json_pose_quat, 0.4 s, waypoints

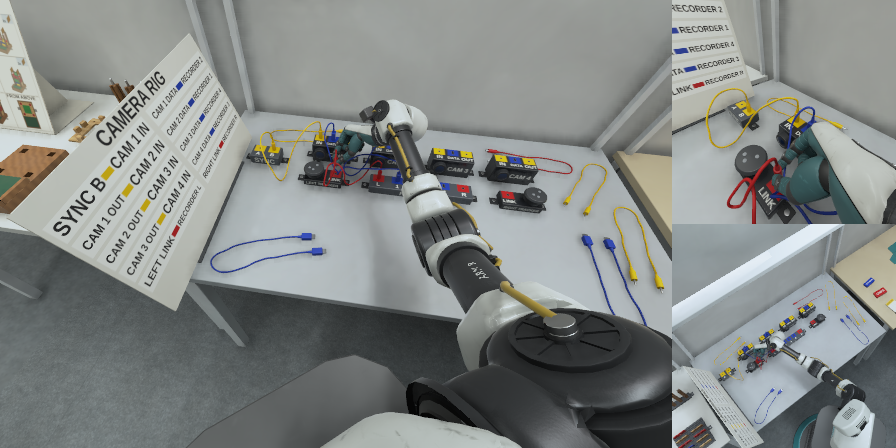R 643 -367 857, 8 57 -82, 99 -12 1, 1, tips 15 36 124, 16 57 126, 7 45 63, -10 43 56, -22 42 51. Base. Head -29 50. Camera 89 -42 1403, 52 -31 -80, -48 -88 3
{"arm": {"position": [0.643, -0.367, 0.857], "rotation": [0.194, -0.713, -0.634, -0.228], "gripper": 0.001, "thumb": [0.015, 0.036, 0.124], "index": [0.016, 0.057, 0.126], "middle": [0.007, 0.045, 0.063], "ring": [-0.010, 0.043, 0.056], "little": [-0.022, 0.042, 0.051]}, "base": [0.000, 0.000, 0.000], "head": [-0.499, 0.867]}

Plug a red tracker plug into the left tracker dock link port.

{"arm": {"position": [0.642, -0.367, 0.858], "gripper": 0.000, "thumb": [0.016, 0.044, 0.121], "index": [0.018, 0.048, 0.123], "ring": [-0.010, 0.042, 0.056], "little": [-0.021, 0.041, 0.052]}}
